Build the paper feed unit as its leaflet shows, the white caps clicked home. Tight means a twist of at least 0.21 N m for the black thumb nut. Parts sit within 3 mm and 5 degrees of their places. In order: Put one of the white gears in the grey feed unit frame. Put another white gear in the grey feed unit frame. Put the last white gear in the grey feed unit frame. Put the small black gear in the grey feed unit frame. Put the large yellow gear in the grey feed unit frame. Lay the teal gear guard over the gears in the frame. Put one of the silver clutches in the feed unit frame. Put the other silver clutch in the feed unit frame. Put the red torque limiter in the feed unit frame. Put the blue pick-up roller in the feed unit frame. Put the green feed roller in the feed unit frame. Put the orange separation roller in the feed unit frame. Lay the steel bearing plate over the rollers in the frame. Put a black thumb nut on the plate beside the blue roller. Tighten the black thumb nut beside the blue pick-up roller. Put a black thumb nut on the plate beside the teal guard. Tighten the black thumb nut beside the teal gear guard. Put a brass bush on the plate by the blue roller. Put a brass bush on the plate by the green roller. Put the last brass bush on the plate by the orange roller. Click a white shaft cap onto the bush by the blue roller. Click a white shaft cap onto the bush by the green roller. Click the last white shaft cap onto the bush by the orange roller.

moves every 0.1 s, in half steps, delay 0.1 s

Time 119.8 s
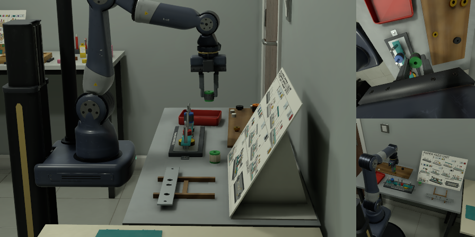C515 R522609709500600501600500492031e444528724

R433498442
R447502453
R464504467
R478502479
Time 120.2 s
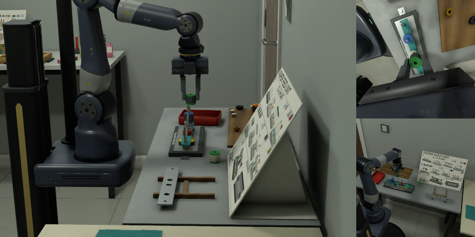C515 R508609697499600500600501492031e432527726

R488500490
hold
hold
hold
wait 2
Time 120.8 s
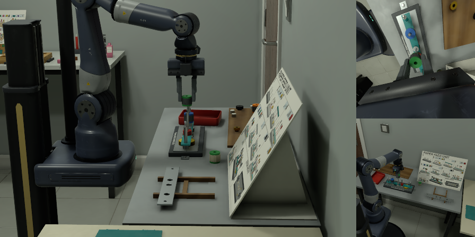C515 R506609696499600500600501492031e431527726

R501500498
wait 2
R500500500
hold
R500502500
R500512500
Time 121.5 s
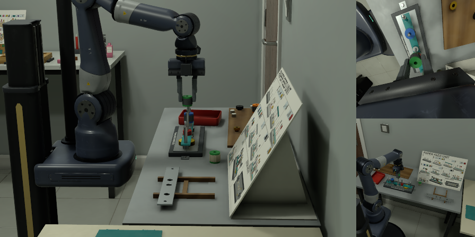C515 R507609696499600500600501492031e432527726

R500520500
R500516500
R500508500
R500506500
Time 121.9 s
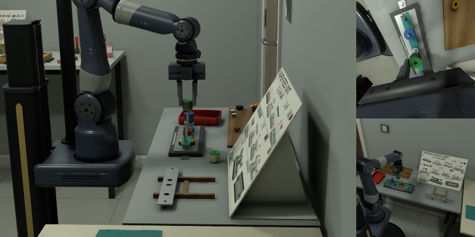C515 R507612696499600500600501492031e433527725

R500506500
R500506500
R500504500
R500504500
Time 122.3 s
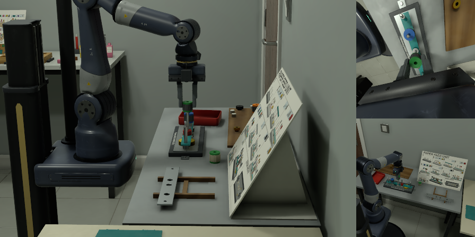C515 R507614696499600500600501492031e433527725

R500504500
R500504500
hold
hold
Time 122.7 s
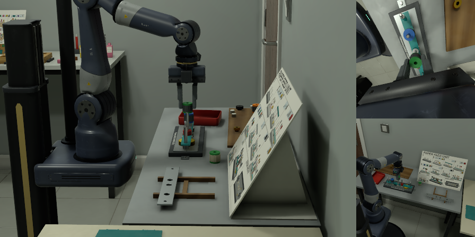C515 R507615696499600500600501492031e433527725

hold
R500516500
R500534500
R500544500
R500544500
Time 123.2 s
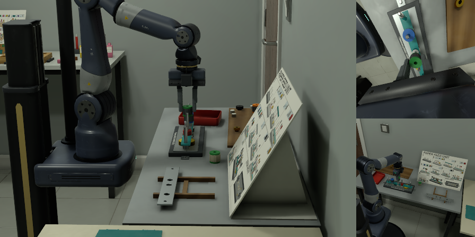C515 R507618696499600500600501492031e435527725

R500536500
R500524500
R500510500
hold
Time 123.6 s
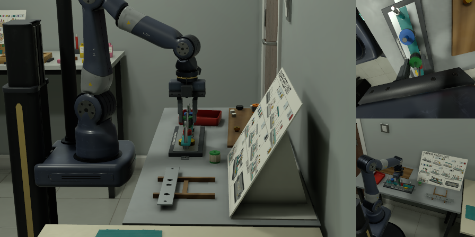C515 R507626696499600500600501492031e438527723

hold
R500500500500500500513
hold
hold
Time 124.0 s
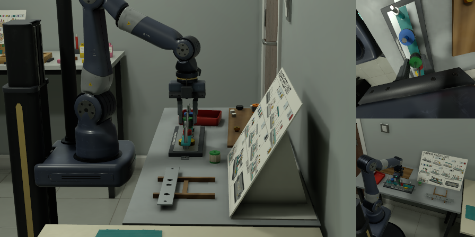C515 R507627696499600500600501492037e438527723

hold
R498490499
R498474499
R502452501
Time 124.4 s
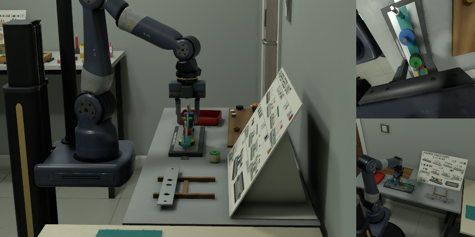C515 R507626696499600500600501492044e438527723

R504432505
R518432524500498500500
R544452553500496500500
R567480580500494500500
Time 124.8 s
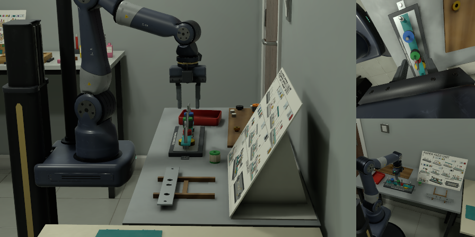C515 R508613698499600500600501492044e433527725

R579500595502492501500
R585512601503490499500
R585522601501488498500
R583526600501488498500
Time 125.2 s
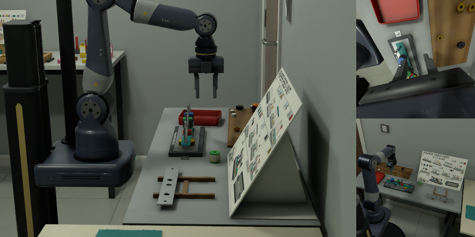C515 R525612718499600500600501498044e445528725

R585528603501488498500
R584528602501488498500
R583528600503488499500
R583528600503490499500
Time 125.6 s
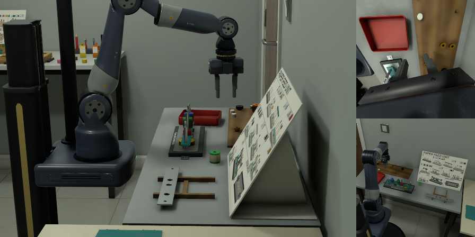C515 R542617740499600499600501507044e463532730

R582528597501490498500
R575526590501490498500
R567524580501492498500
R554520567
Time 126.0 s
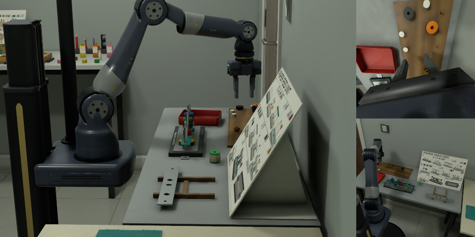C515 R560623761499600499599501515044e481543739

R546516554501496498500
R534510539
R521508526
R512504515
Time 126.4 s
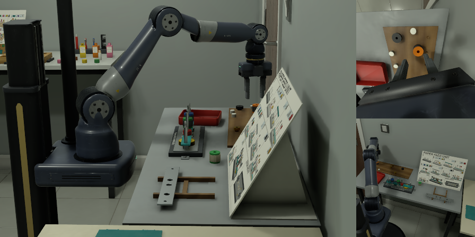C515 R570627773499600499598501518044e491552746

hold
R498498499
hold
hold
hold
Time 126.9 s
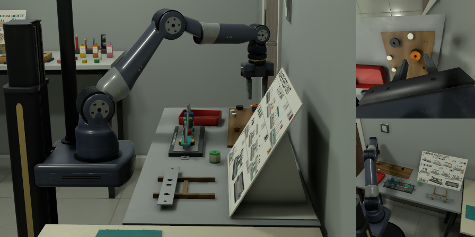C515 R572628775500600500598501518044e493554747

hold
R497496498
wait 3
R499512497
R499526497
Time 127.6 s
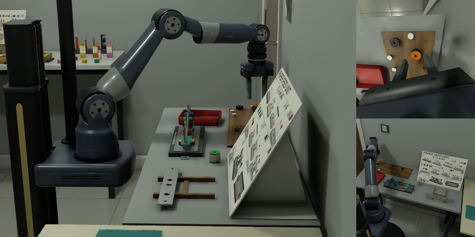C515 R571627775500600500598501518044e493554747

R498536499
R498536499
R498530499
R498520499
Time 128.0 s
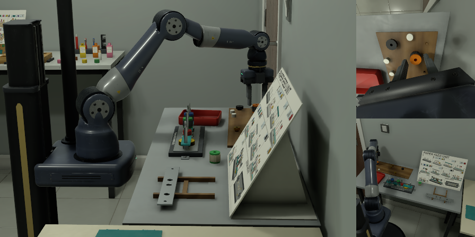C515 R572634775499600500598501518044e494555748

hold
R498500499
hold
hold
R498498499500498500460
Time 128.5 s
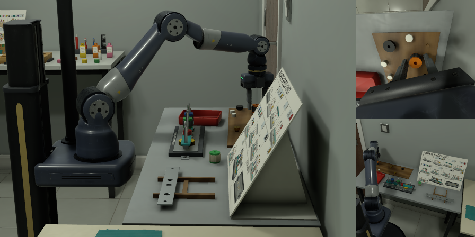C515 R572637775500600500598501518044e495556748

R497498498500498500460
R497498498500500500460
hold
hold
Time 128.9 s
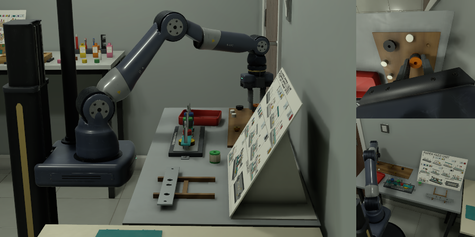C515 R571637775499600499598501518031e495556748

hold
R498488499
R498472499
R494450491
R486428481500502500500
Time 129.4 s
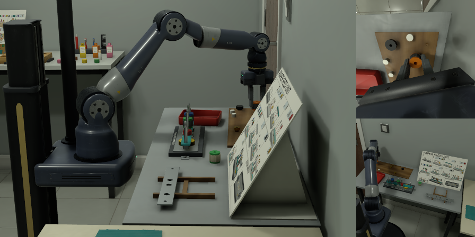C515 R571634775499600499598501518031e494555748

R468426458500504500500
R443442427500506500500
R425462403500508500500
R419470394500510500500
